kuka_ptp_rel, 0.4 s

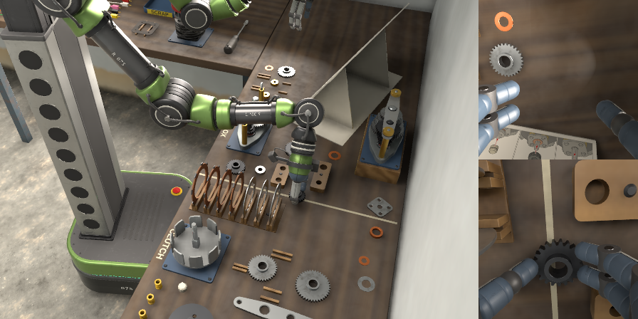R joints 4 27 71 -40 -101 -90, 619 -322 837, 0 1 -100, 19 98 1, 33, tips 0 -26 145, 12 23 147, -12 24 147. L joints 4 26 97 -35 -99 -132, 619 316 978, 0 0 -100, 42 91 0, 67, tips 0 43 145, 12 -42 147, -12 -42 147. Torso joints 624. Base. Camera 548 -1189 1863, -7 69 -72, 100 9 -1

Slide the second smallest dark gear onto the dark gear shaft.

R: PTP_REL {A1 -0.07, A2 0.17, A3 2.00, A4 -0.29, A5 -1.72, A6 -1.37}
R: GRIP(7.8)
R: SET_thumb({thumb_x 0.0, thumb_y 10.8, thumb_z -4.3})
R: SET_index({index_x 0.0, index_y -9.3, index_z -4.1})
R: SET_middle({middle_x 0.0, middle_y -9.0, middle_z -2.9})
L: GRIP(67.3)
